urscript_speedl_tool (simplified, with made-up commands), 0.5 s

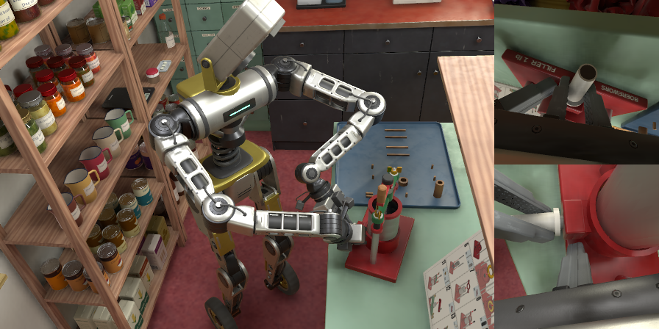R 197 1113 901, 43 81 40, 89 -30 -35, 0. L 179 1110 955, 52 77 -38, 43 15 89, 21. Base. Camera 2031, -7 65 75, 99 11 0

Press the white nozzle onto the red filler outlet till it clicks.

right: speedl(in_tool([0.002, -0.006, 0.001, 0.01, 0.00, 0.00]), a=5)
right: rq_move(254)
left: speedl(in_tool([-0.019, 0.001, 0.012, 0.19, -0.03, -0.18]), a=5)
left: rq_move(230)
set_base([0.000, 0.000, 0.000])
